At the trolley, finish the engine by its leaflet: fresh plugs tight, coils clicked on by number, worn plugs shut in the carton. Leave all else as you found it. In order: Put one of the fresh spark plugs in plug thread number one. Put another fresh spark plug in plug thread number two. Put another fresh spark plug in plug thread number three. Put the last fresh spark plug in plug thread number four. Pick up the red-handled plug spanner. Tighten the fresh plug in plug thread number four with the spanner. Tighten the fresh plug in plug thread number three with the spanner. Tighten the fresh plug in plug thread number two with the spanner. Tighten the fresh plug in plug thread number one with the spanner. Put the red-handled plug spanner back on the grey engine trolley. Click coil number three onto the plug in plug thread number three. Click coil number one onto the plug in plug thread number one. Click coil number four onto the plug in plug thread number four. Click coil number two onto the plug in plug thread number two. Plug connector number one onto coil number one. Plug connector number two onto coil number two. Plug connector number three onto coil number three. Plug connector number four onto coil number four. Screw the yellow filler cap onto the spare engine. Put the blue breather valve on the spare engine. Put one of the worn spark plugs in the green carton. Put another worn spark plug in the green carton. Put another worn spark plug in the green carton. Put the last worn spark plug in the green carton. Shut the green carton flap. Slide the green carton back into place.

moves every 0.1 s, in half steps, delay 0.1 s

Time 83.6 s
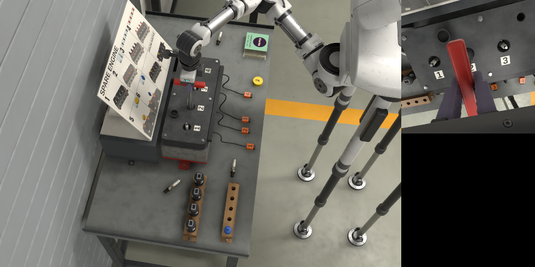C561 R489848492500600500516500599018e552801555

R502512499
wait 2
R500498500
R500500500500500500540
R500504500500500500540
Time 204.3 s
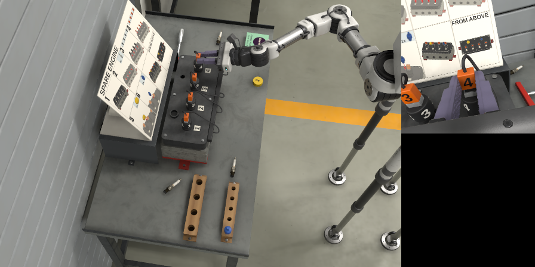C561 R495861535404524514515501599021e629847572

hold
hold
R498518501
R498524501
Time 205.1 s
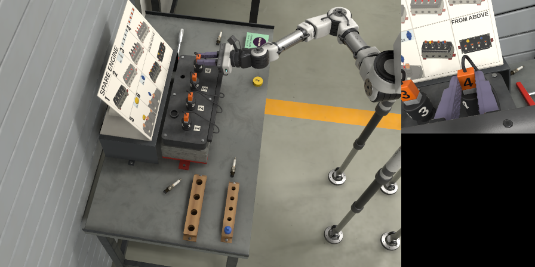C561 R495863535403522514515501599021e630850572

hold
R498518501
R498510501
R498506501
R498502501
hold
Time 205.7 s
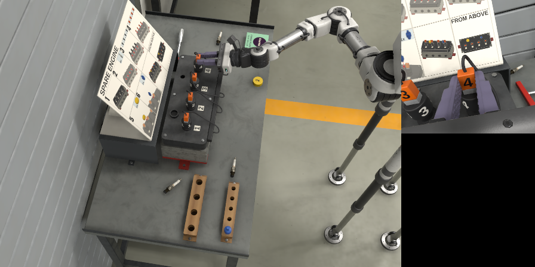C561 R495863535404524514515501599021e629849572

hold
R498502501500500500513
hold
hold
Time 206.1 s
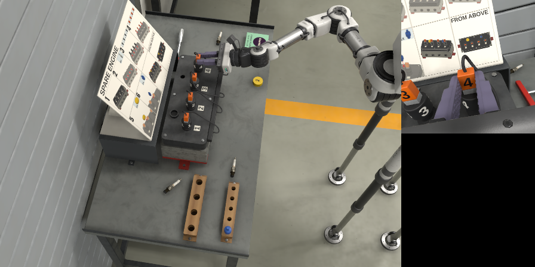C561 R495863535404524514515501599021e629848572

hold
R500500500
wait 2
R530492495500500500526
R563484492e550488514
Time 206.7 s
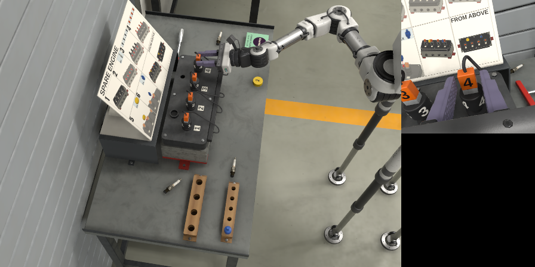C561 R494863535404524514515501599034e629848572

R589478488e570482517
R601478484e580486513
R607488484e589492510
R608498486499500496500
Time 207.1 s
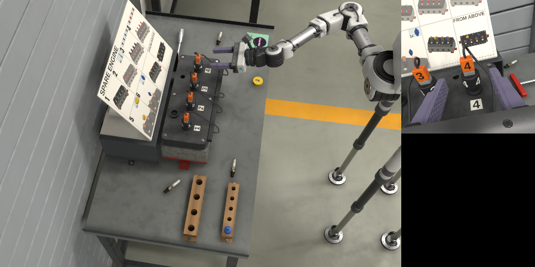C561 R511859533404524514515501599060e642846575

R604520493497498482500
R595538503496496465500
R571556514495494451500e553370499
R550566524494492443500e517338489
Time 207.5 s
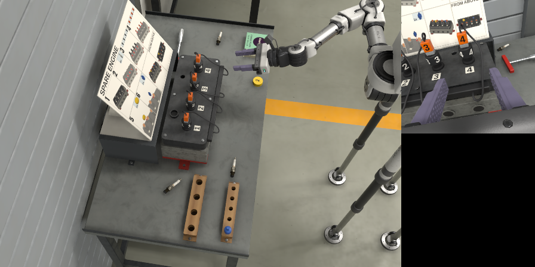C561 R532862532407535513514501599060e660839576

R539570530493492436500e487328477
R539568530493492436500e472362472
R540564532495492436500e467430485
R542564532495492436500e461486499
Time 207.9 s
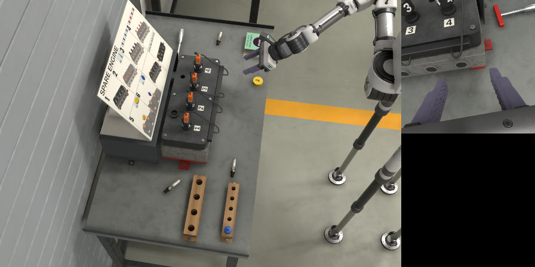C561 R541876537429571506508500600060e660808572

R545564528495492436500e454524509
R546564526495492436500e445522508
R546564526497492435500
R542562527501492440500
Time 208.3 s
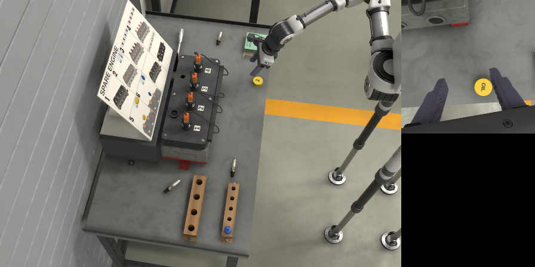C561 R550889543467594500502501600060e652809573

R531564520500494455500
R519564512501498474500
R508542505500500489500
R503516503
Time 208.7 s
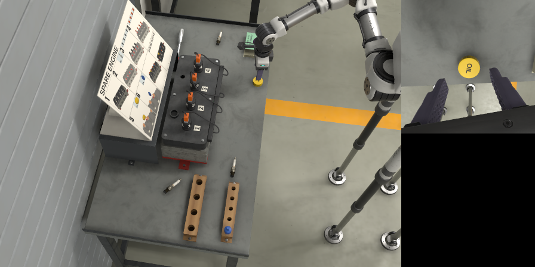C561 R557902547499600499498501600060e639813573

hold
hold
R503526497502500499500e494504500
R507552495e488520502
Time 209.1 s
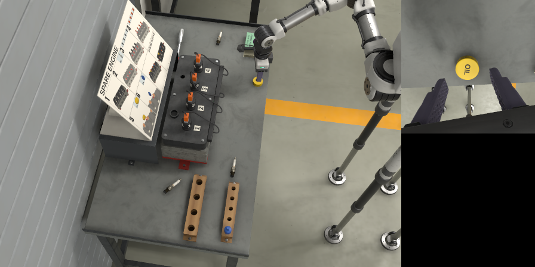C561 R557904548500600499498501600060e639814573

R507562495e486528503
R504552499
R502532499
hold
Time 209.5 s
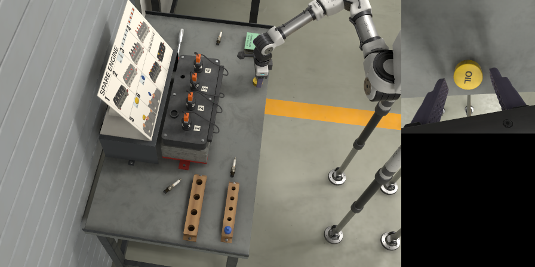C561 R558915547500600499498501600060e636819574

hold
hold
R500500500500500500460
R500500500500500500460
R500500500500500500460
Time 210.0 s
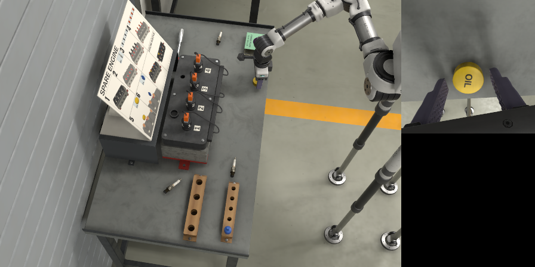C561 R558916547500600500498500600060e636820574

hold
R500500500500500500460
R500500500500498500490
R500500500500498500490
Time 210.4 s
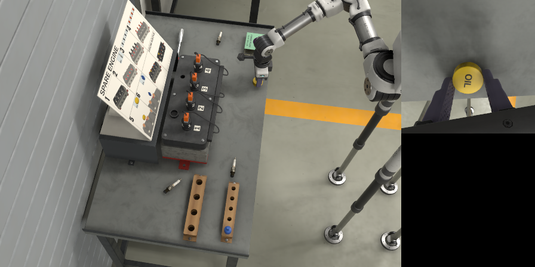C561 R558916547500600500498500600041e636820574

R500500500500500500490
hold
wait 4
R500480500
R500460500
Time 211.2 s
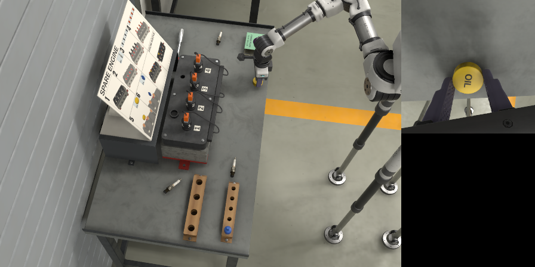C561 R558916547500600500498500600041e636820574

R500450500
R500456500
R500472500
Re499488496
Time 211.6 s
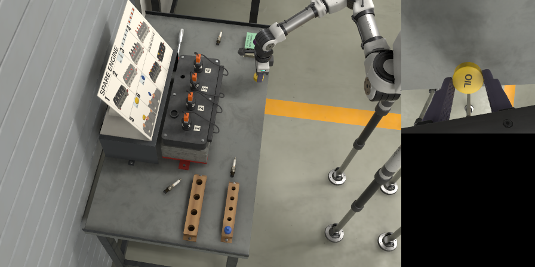C561 R558906547500600500498500600041e639815573

hold
hold
B502500499
B509503493
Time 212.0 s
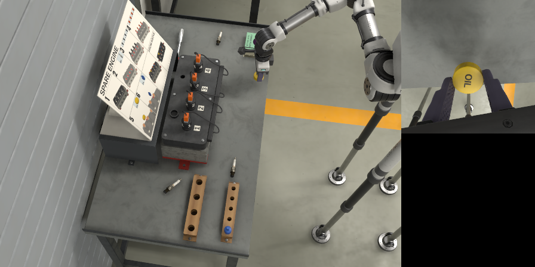C561 R558906547500600500498500600041e638814573

B523509481
B538515469
B547517461
B547517462
